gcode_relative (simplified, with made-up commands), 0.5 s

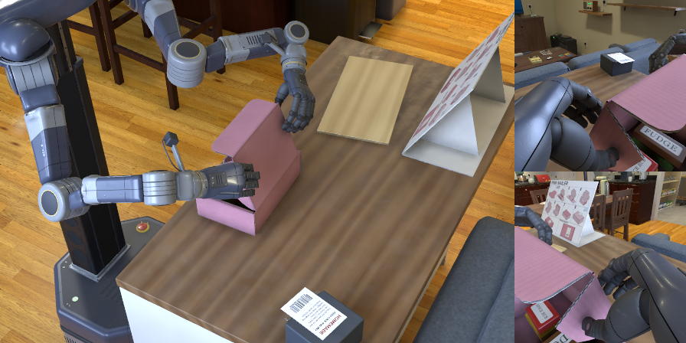R 559 -110 165, -17 68 -71, 85 47 25, 38, tips 15 20 125, 21 73 126, 4 73 125, -13 74 122, -27 76 109. L 551 106 165, -11 -69 -72, -88 40 -25, 40, tips 15 -18 125, 21 -73 125, 4 -73 126, -12 -74 122, -28 -76 109. Base. Camera 1274 -1128 1320, -40 62 -68, 86 51 -4

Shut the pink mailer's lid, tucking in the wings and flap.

T1 G91 G1 X-19.8 Y-1.7 Z-12.9 A0.1 B-13.6 C-0.2 S37.9
T1 M100 (thumb) -0.5 0.0 -1.1
T2 G91 G1 X-20.3 Y-0.4 Z-14.0 A0.5 B-13.5 C-0.3 S36.8
T2 M100 (thumb) -0.1 -2.3 0.0
